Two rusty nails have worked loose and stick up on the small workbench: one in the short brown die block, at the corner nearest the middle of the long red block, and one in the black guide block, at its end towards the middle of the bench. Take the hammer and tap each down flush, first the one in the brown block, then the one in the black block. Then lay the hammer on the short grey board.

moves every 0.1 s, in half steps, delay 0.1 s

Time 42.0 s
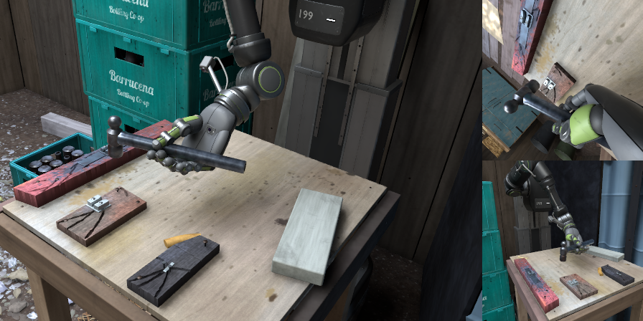C531 R476592405431489429491599493001t518542611i526565613m506554611r489558610l473560599e494500467

R509424505503500525500e504466509
R514408502503500530500t504524489i497486496l500497500
R509456500t503521490i497484495l501499500
Rr500501500
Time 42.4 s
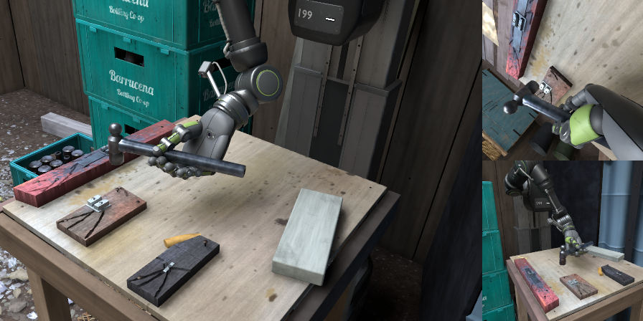C531 R477588406432485428485599494002t518542611i525566613m506554611r489556610l473560599e490503467

Rt502520491i499480494
hold
R504484500501500506500i499481494r500499500l499500500
R504470498503500512500
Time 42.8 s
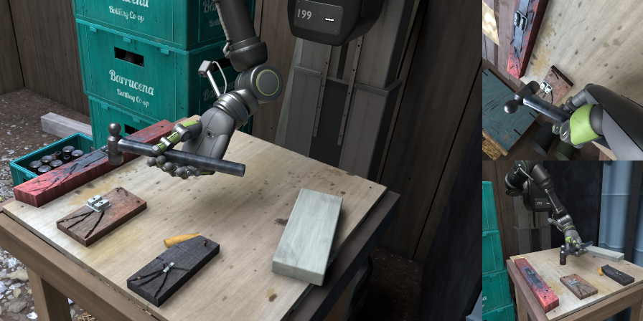C531 R477587405432485429484599494002t518542611i525566613m506554611r489557610l474561599e490503468

R505454496507498519500
R504440494508498525500
R505442496507500523500r500502500
R503456496506500517500
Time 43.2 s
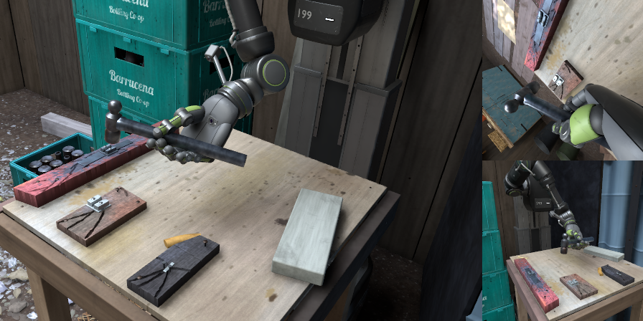C531 R477578404435479427471596498001t518542611i525565613m506554611r489556610l473560599e493499468

R497562499497500479500e487536491
R490700502485500432500r500499500e443614487
R494644507493502452500e462580489
R504420503507500530500e527450505
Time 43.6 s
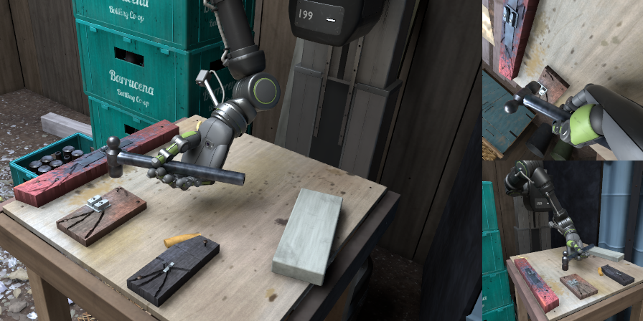C531 R476599404431491428494600494002t517542612i525565613m506554611r489557610l473560599e490506467

R517302499514498567500e560386514
R515364504510500544500e540428514
R502530504499502489500e491518495
R485692501486502433500e443612483
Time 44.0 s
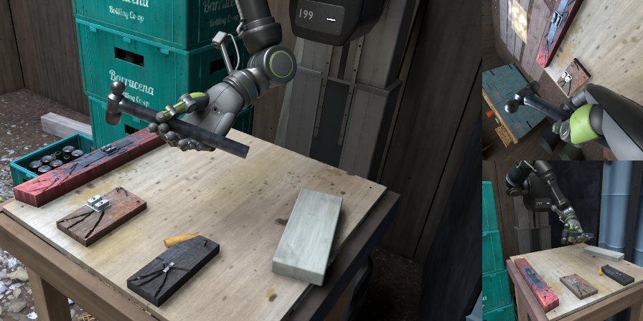C531 R478573404436476427466594499001t518542611i525565613m506554611r489556610l473560599e496495468

R486680504489502439500e447600490
R502470504503500512500e512480501
R514306498513498565500r500501500l500498500e557392513
R516340501510498555500e547414515
